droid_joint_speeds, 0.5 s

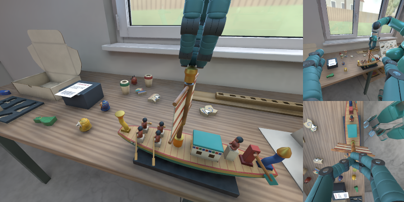R joints 111 70 -89 129 106 -75 -62, 337 -149 254, 0 3 -100, -79 62 2, 0, tips 0 -6 144, 12 1 145, -12 2 145. L joints 7 44 63 123 -52 90 -116, 278 354 432, 50 -86 -11, -86 -51 0, 126, tips 0 75 145, 12 -74 147, -12 -74 147. Torso joints 479. Base. Head -20 33. Camera 191 -30 293, 79 -29 -54, -34 -94 0

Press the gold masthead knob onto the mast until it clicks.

[-0.03, -0.02, -0.01, 0.01, -0.05, 0.02, 0.02, 1.00, 0.000, 0.003, -0.001, 0.000, -0.004, -0.001, 0.000, -0.003, -0.001, 0.00, 0.00, 0.00, 0.00, 0.00, 0.00, 0.00, 0.00, 0.000, 0.000, 0.000, 0.000, 0.000, 0.000, 0.000, 0.000, 0.000, -0.001, 0.000, 0.000, 0.000, 0.00, 0.00]
